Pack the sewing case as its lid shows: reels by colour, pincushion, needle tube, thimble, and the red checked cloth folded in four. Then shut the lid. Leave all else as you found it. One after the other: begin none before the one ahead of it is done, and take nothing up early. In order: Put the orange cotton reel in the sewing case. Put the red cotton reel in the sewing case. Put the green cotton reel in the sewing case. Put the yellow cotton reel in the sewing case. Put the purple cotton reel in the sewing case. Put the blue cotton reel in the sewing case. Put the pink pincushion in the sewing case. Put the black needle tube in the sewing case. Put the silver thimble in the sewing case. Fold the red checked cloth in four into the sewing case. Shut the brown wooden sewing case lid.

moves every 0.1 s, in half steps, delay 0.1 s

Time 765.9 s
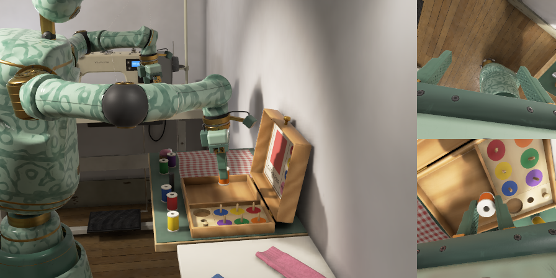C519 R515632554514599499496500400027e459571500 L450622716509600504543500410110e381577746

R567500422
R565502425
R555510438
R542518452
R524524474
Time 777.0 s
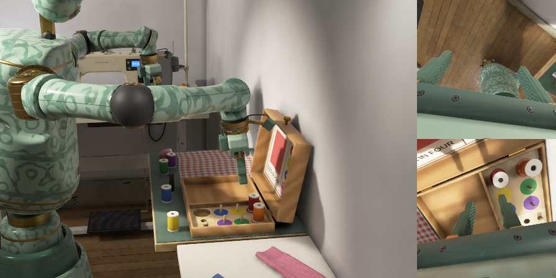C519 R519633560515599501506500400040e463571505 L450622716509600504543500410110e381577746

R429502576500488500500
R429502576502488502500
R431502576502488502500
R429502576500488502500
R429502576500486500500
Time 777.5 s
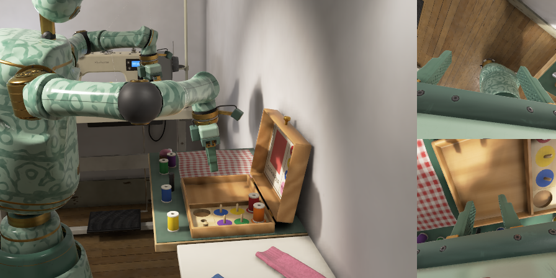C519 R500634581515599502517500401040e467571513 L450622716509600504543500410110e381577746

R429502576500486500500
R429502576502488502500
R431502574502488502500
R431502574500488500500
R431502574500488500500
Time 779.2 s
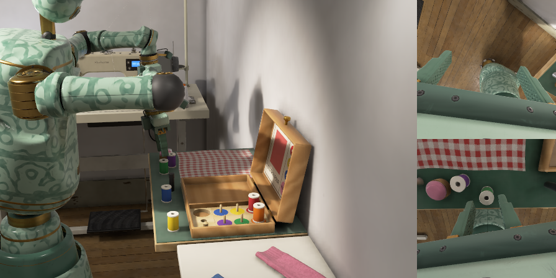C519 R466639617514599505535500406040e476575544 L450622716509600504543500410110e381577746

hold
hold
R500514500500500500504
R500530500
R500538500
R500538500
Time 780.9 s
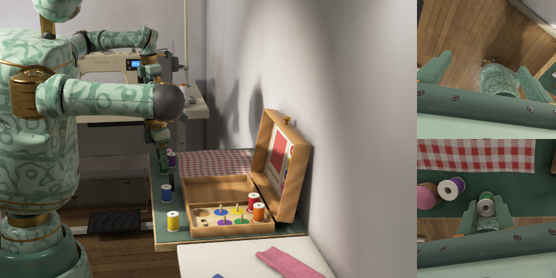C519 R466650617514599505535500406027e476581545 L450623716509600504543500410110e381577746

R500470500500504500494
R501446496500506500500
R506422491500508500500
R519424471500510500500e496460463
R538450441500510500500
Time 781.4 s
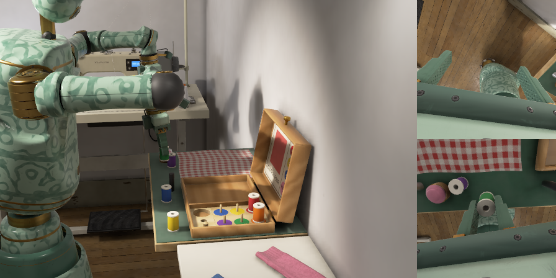C519 R468634614515599504529500404027e475572541 L450623716509600504543500410110e381577746

R551476421500510500500
R556490414500510500500
R557498412498512500500
R557502412498512500500
R555502412500510500500
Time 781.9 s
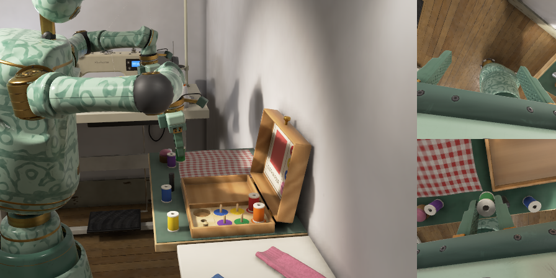C519 R484631591515599503519500402027e469570517 L450623716509600504543500410110e381577746

R555500410500510500500
R555500412498512500500
R556500414498512500500
R557500412498510500500
R555500412500510500500
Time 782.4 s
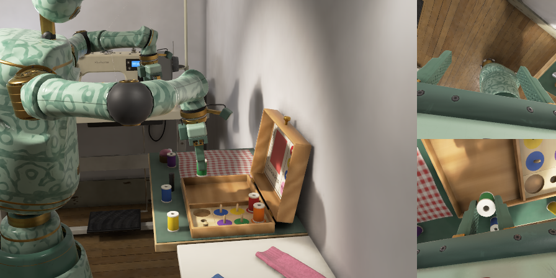C519 R500632567514599501509500400027e460570501 L450623716509600504543500410110e381577746

R554500414500512498500
R556502414498512498500
R556502414498510500500
R554500413498510500500
R549504423498510498500
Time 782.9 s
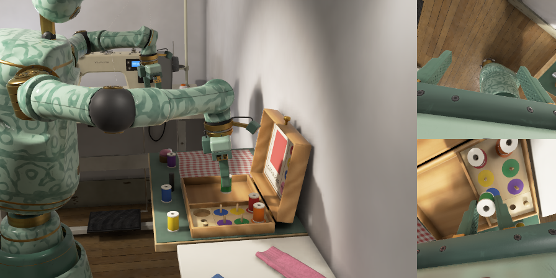C519 R515632543514599500499500400027e454571494 L450622716509600504543500410110e381577746

R540514438
R527522458
R511526480500502500500
R503520494
hold
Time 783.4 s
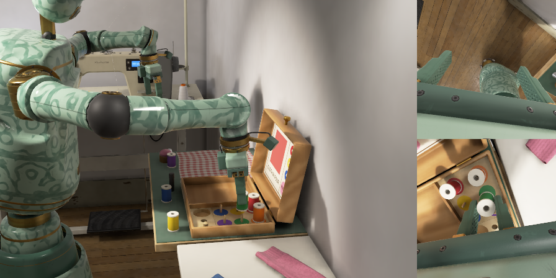C519 R522638533514599499496500400027e453574493 L450622716509600504543500410110e381577746

hold
hold
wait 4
R498504502
R498508502
R498514500
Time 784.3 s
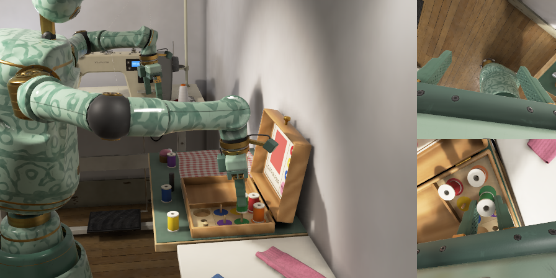C519 R522639533514599499496500400027e454574493 L450622716509600504543500410110e381577746

R498520498
R498522500
R500520500
R500516500
R498512500
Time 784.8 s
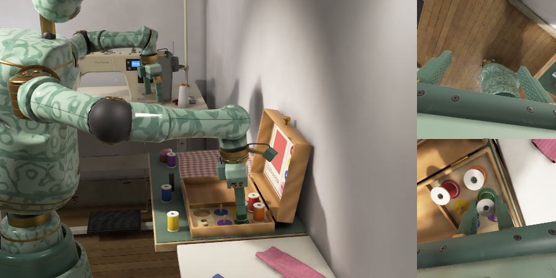C519 R522644533514599500496500400027e454577494 L450622716509600504543500410110e381577746

R498506500
hold
hold
R500498500500500500513
hold
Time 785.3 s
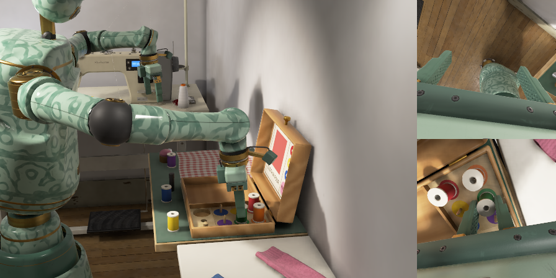C519 R522645533514599500496500400040e454577494 L450622716509600504543500410110e381577746

hold
hold
R498496500
R498478500
R494458499
R470446499
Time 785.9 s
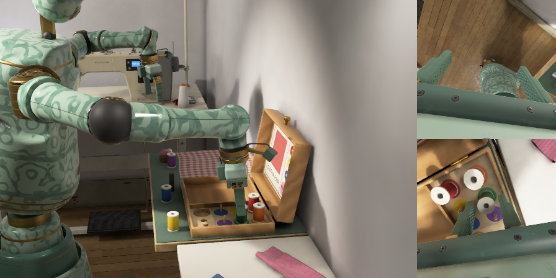C519 R521641533514599499496500400040e453575493 L450623716509600504543500410110e381577746

R440446496
R414468494
R398494494
R392506493
R392506493
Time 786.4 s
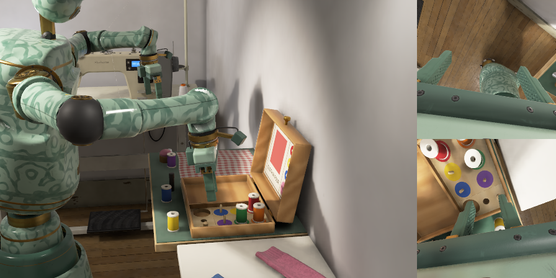C519 R498634532516599499496500400040e438574481 L450623716509600504543500410110e381577746

R406510493
R424514496
R450520496
R474520498
R490514500
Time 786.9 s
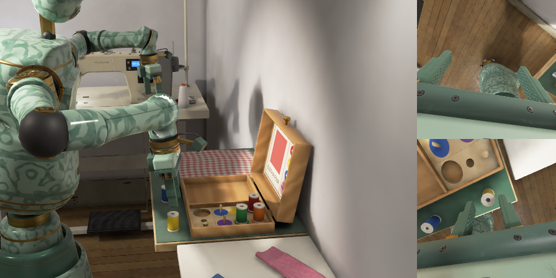C519 R481638530515599499496500400040e426577475 L450622716509600504543500410110e381577746

hold
hold
R498498500
R498502500500500500504
R500514500
R500528498
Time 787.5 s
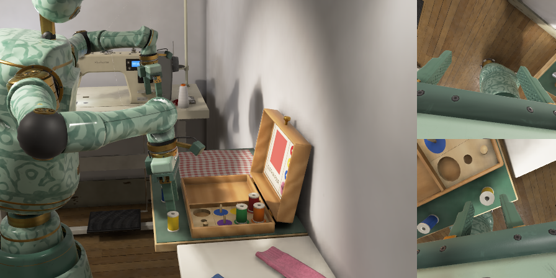C519 R481640530515599499496500400044e426577475 L450622716509600504543500410110e381577746

R498536498
R498538500
R498530500
R498520500
R498510500
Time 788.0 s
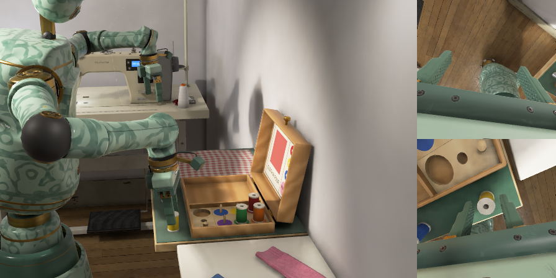C519 R481649530515599499496500400044e427579475 L450622716509600504543500410110e381577746

hold
hold
R500498500500500500478
hold
hold
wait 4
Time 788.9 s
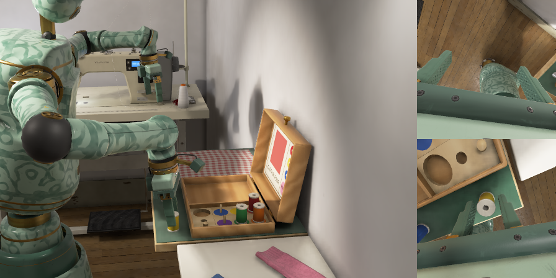C519 R481649530515599500496500400026e427579475 L450622716509600504543500410110e381577746

hold
R498496500500500500495
R498480500
R502458502
R509432506
R519420509
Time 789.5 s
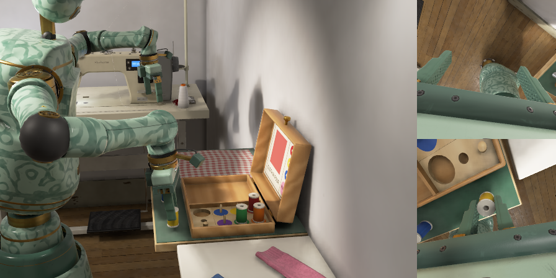C519 R481643530515599499496500400026e426578475 L450622716509600504543500410110e381577746

R547438522
R576466532e571474536
R593486539
R597496540
R593502539
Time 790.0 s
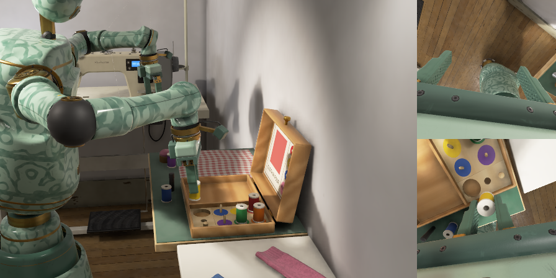C519 R499631538514599499496500400026e445572486 L450623716509600504543500410110e381577746

R589504539
R576512532
R559522524
R534526514
R512524504
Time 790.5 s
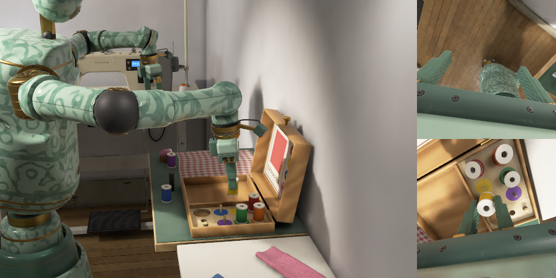C519 R519635547513599499496500400026e458573498 L450623716509600504543500410110e381577746

R500514500
R498506500500500498500
R500500500
hold
hold
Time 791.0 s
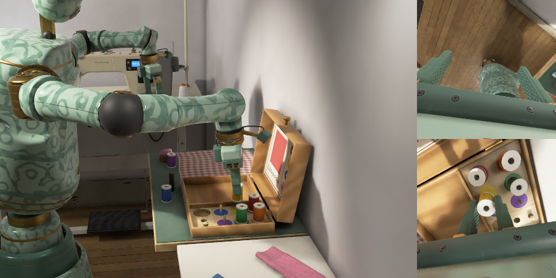C519 R520637547515599500496500400026e458574498 L450622716509600504543500410110e381577746

hold
R498504498
R498508498
R498514498
R500520498
R500522500
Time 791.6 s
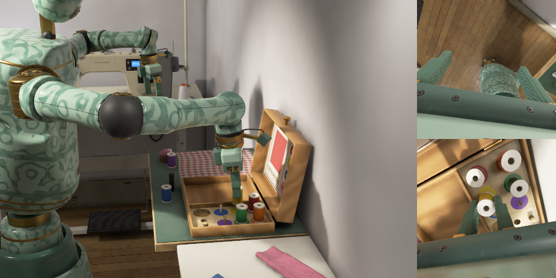C519 R520641547515599500496500400026e458576498 L450622716509600504543500410110e381577746

R500520500
R498516500
R498512500
R498506500
hold
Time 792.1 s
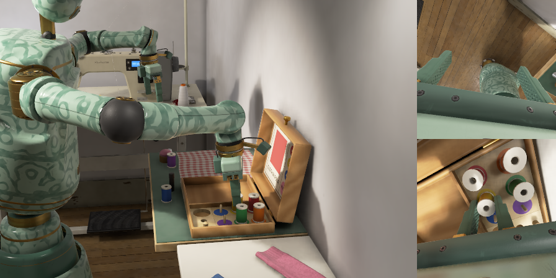C519 R520645547515599500496500400026e458578499 L450622716509600504543500410110e381577746

hold
R500498500500500500514
hold
hold
hold
R498496500
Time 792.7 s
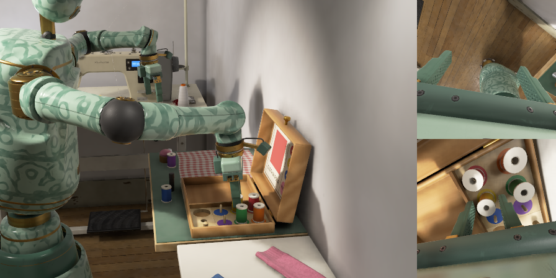C519 R520645547515599500496500400040e458578499 L450622716509600504543500410110e381577746

R498478500500502500500
R497460504500506500500
R486446524500508500500
R474444547500510500500
R461464569500512500500
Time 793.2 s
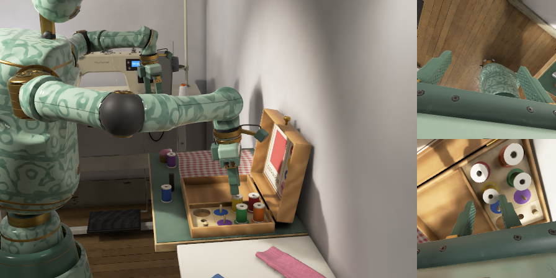C519 R517634552515599499490500401040e459573499 L450622716509600504543500410110e381577746

R452490585500512502500
R449500591498512502500
R447502591500510500500
R447502589500510500500
R447502589500512500500
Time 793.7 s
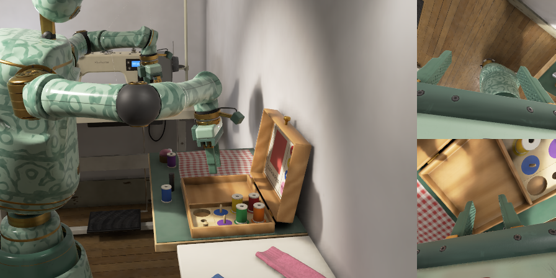C519 R503633576515599496479500402040e466572511 L450622716509600504543500410110e381577746

R447502591500512500500
R447502591502512500500
R447502591502512500500
R447502589500510500500
R447502589500510500500
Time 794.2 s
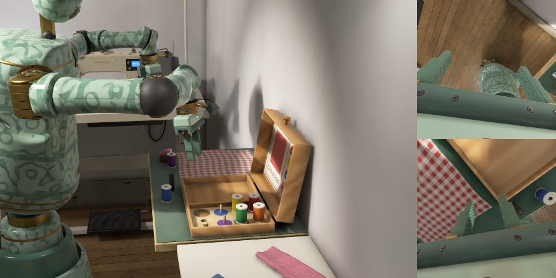C519 R488634601514599495467500405040e474573532 L450622716509600504543500410110e381577746

R447502589500512500500
R447502589500512500500
R450502587502510500500
R456506574502508500500
R464510559e494518560
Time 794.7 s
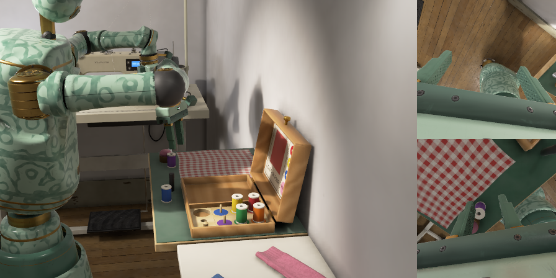C519 R474635625514599493458499409040e475574556 L450623716509600504543500410110e381577746

R478516537
R489518517
R495512505
hold
R500500500500502500500
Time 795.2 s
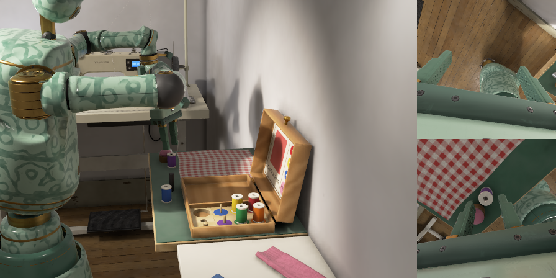C519 R471639630513599493458500409040e475578562 L450622716509600504543500410110e381577746

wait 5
R500500498
hold
hold
hold
R498514500500500500504
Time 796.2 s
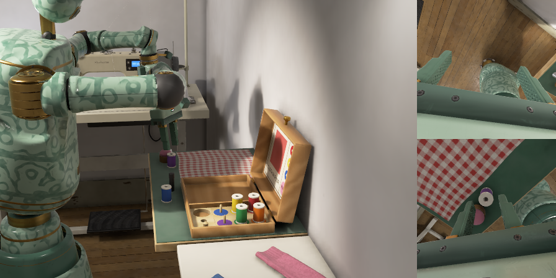C519 R471639630513599493457500410040e475578562 L450623716509600504543500410110e381577746

R500530500
R500536502
R500536502
R498530500
R500520500
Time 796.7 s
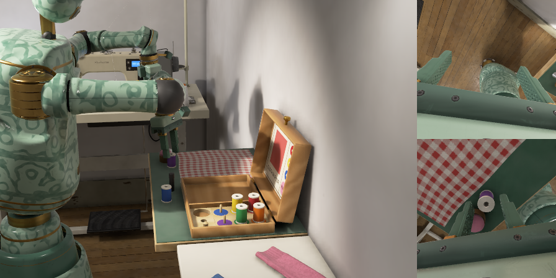C519 R471647631513599493457499410044e474583563 L450623716509600504543500410110e381577746

R500510500
hold
hold
hold
R500498500500500500478
hold
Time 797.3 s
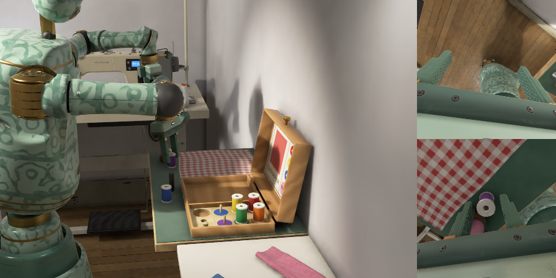C519 R471649631513599493457500410044e474584563 L450622716509600504543500410110e381577746

hold
hold
R498488498500498500500
R498470500500496500494
R500448498500496500500
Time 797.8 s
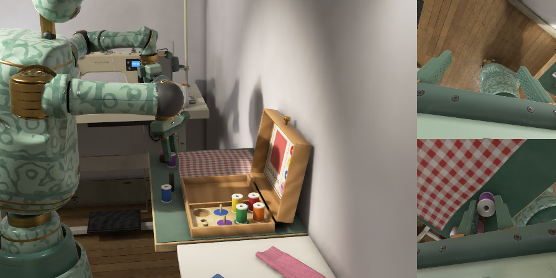C519 R471648631513599493458500409027e474582562 L450623716509600504543500410110e381577746

R503426492500494500500e504456486
R513426472500490500500e506456464
R524446441500490500500e506466434
R531470418500490500500
R535490408500490502500
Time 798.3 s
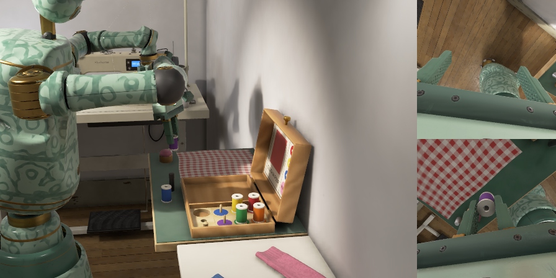C519 R475631622515599495465501406027e476572549 L450622716509600504543500410110e381577746

R536500404498492502500
R537502405498492500500
R536500404500490500500
R536500404500490502500
R535500406500490500500
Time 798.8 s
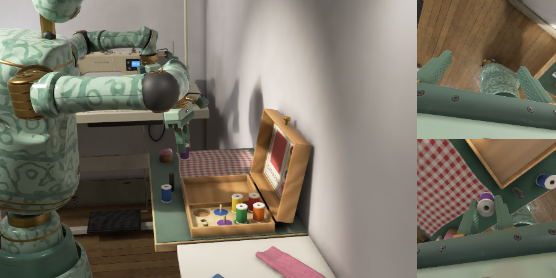C519 R485631596514599497474501403027e471570522 L450623716509600504543500410110e381577746

R535502406498490500500
R537500407498492500500
R535500406500492500500
R535500406500490500500
R537500407498490500500
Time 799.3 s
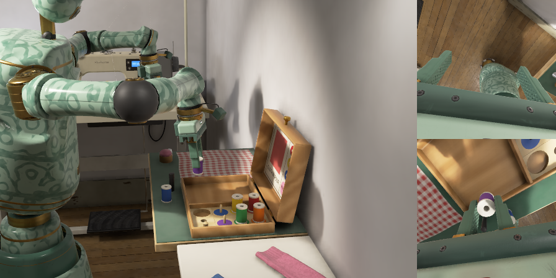C519 R496631570514599498483500401027e460570501 L450623716509600504543500410110e381577746

R537500407498492500500
R535500406500492500500
R535500408500490500500
R535500410500490498500
R531506420498492498500
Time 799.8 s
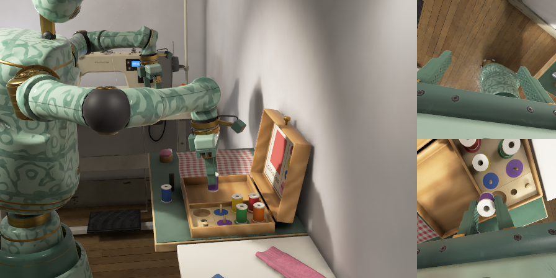C519 R506632544514599499493500400027e449571489 L450622716509600504543500410110e381577746

R525516433498496500500
R515524456
R507524481
R501518494
hold
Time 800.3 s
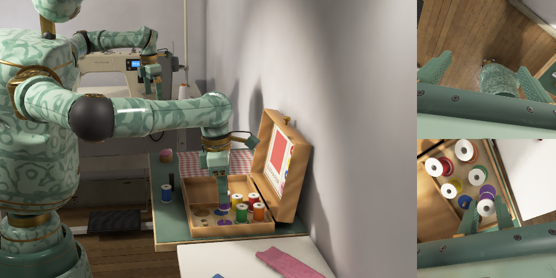C519 R512637531515599499496500400027e446574487 L450622716509600504543500410110e381577746

hold
hold
hold
R502504500
R502510500
R500516500
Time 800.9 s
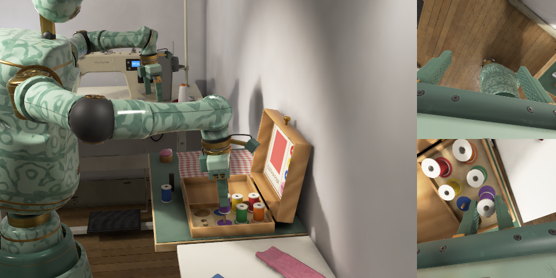C519 R512638531515599499495500400027e447574487 L450622716509600504543500410110e381577746

R498518500
R498520500
R500520500
R500518500
R498514500
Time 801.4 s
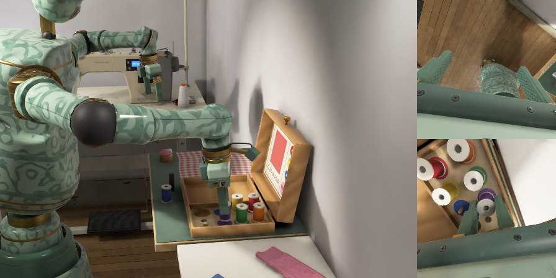C519 R512644531514599499495500400027e447576487 L450622716509600504543500410110e381577746

hold
hold
hold
R500500500500500500513
hold
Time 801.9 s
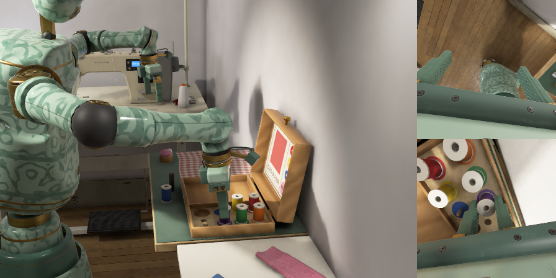C519 R512645531515599499495500400039e447577487 L450622716509600504543500410110e381577746

hold
hold
R498488500
R498472500
R492456509
R478442523
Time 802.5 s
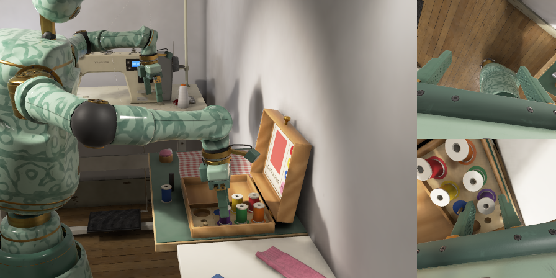C519 R511641532515599499495500400040e447575487 L450622716509600504543500410110e381577746

R461450538
R445476554
R435496565
R433502566
R430504568
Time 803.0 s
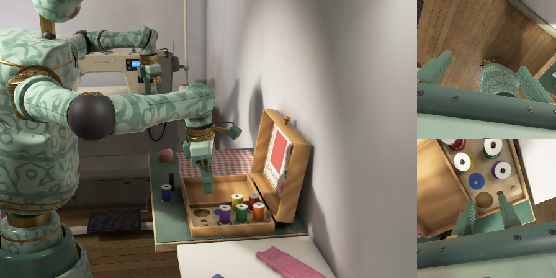C519 R498633545515599499495499400040e447572487 L450623716509600504543500410110e381577746

R430504568
R431504566
R433504564
R440506559
R452510549
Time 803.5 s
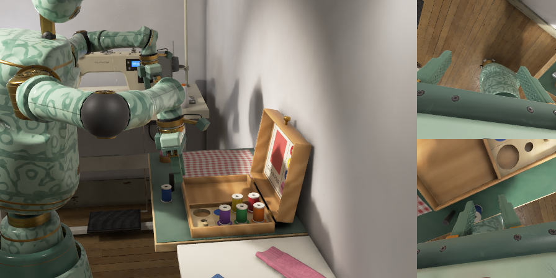C519 R479635563515599499495500400040e454573494 L450622716509600504543500410110e381577746

R464516533
R479520517
R491516507
hold
hold
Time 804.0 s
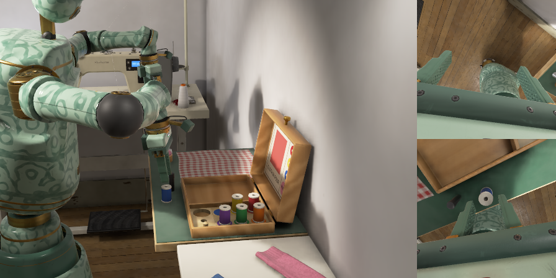C519 R473639569515599499495500400040e457575497 L450622716509600504543500410110e381577746

hold
R500514500500500500504
R500530500
R498538500
R498538500
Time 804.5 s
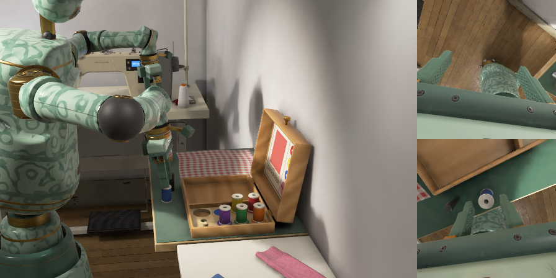C519 R473644569515599499495500400044e458578498 L450623716509600504543500410110e381577746

R498530502
R498520500
R498510500
R500502500
hold
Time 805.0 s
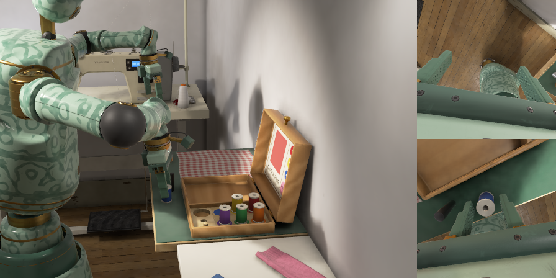C519 R473649569515599500495500400044e458580498 L450622716509600504543500410110e381577746

hold
R500498500500500500478
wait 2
R498500500
R498496500
R500480500500500500493
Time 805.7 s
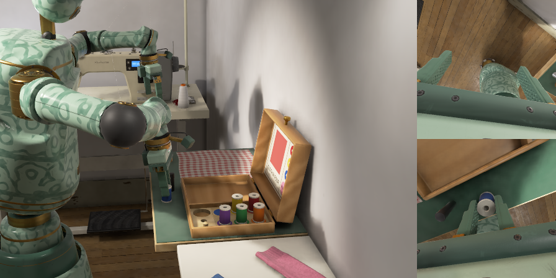C519 R473649569515599499495500400027e458580498 L450622716509600504543500410110e381577746

R502456498500500500504
R507432495
R518420489
R543438472
R570466454
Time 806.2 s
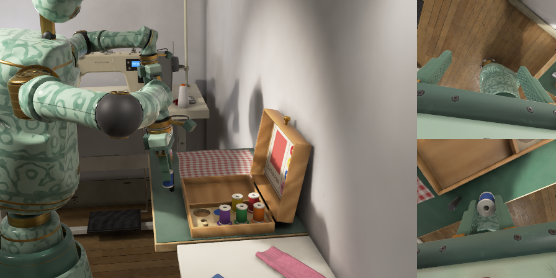C519 R476634567515599499496500400027e455572495 L450622716509600504543500410110e381577746

R584488443500500500500
R586498441
R584502441
R582504442
R571512451
